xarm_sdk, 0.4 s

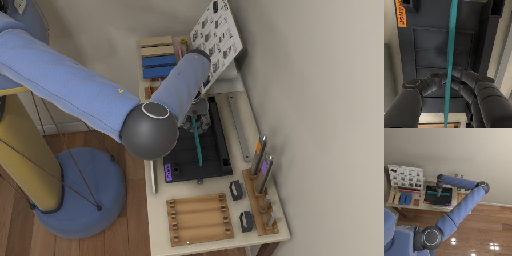R 650 -291 942, 6 0 -100, 99 -8 6, 1, tips 0 -10 175, 15 14 178, -15 14 178. Base. Camera 455 -1075 2066, 13 57 -81, 97 -22 0
arm.set_servo_cartesian([649.6, -290.5, 942.4, 176.6, -0.3, 85.2])
arm.set_gripper_position(7)
arm.move_thumb(0.0, -10.2, 174.9)
arm.move_index(15.2, 13.6, 177.6)
arm.move_middle(-15.2, 13.5, 177.6)
base.move(0.0, 0.0, 0.0)

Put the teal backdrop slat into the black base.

arm.set_servo_cartesian([648.5, -290.3, 942.1, 176.7, -0.4, 85.2])
arm.set_gripper_position(0)
arm.move_thumb(0.0, 15.9, 160.1)
arm.move_index(15.2, -9.5, 166.9)
arm.move_middle(-15.2, -9.5, 166.9)
